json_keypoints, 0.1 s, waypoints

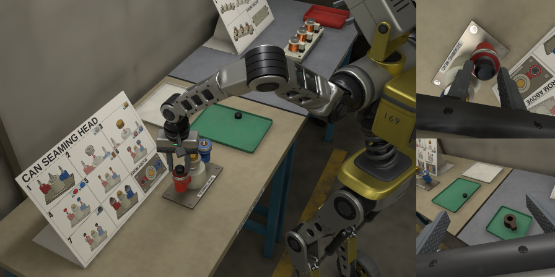R 373 -266 323, 50 80 -34, 86 -50 9, 110. L 279 551 131, 1 1 -100, 69 73 1, 36. Base. Camera -478 1060 1004, 59 -48 -65, -64 -77 -1
{"right": {"points": [313.3, -361.3, 364.2, 317.2, -233.3, 317.1, 429.2, -298.2, 329.1]}, "left": {"points": [277.8, 550.5, 250.8, 298.0, 571.4, 131.1, 259.6, 530.8, 130.5]}, "base": [0.0, 0.0, 0.000]}

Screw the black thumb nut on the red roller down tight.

{"right": {"points": [313.7, -361.4, 363.4, 317.4, -233.4, 316.3, 429.4, -298.3, 328.2]}, "left": {"points": [278.0, 550.3, 250.8, 282.8, 578.8, 131.0, 274.8, 523.4, 130.6]}, "base": [-0.2, 0.0, 0.000]}
